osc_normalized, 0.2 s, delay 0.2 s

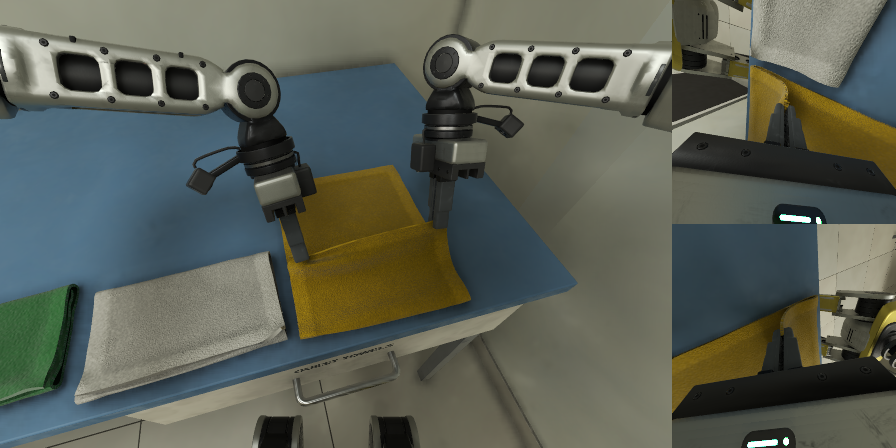R 406 -155 864, -51 -3 -86, -84 -23 50, 3. L 349 52 863, -45 -23 -86, 84 23 -49, 3. Base. Head 0 52. Camera 115 0 1222, 62 0 -79, 0 -100 0

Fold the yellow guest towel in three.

[0.047, 0.010, -0.090, -0.011, 0.067, 0.000, 1.00, 0.054, 0.019, -0.090, -0.027, 0.064, 0.000, 1.00, 0.000, 0.000, 0.000, 0.000, 0.000]
